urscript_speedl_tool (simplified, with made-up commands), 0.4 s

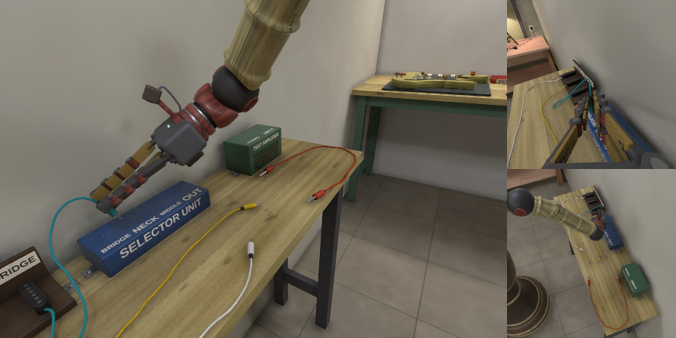R -249 232 379, -77 52 -38, -44 2 90, 10. Base. Camera 360, -3 45 89, 100 6 0

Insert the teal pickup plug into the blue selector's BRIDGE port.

speedl(in_tool([0.010, 0.022, 0.023, -0.68, 0.63, 0.22]), a=5)
rq_move(255)
set_base([0.000, 0.000, 0.000])
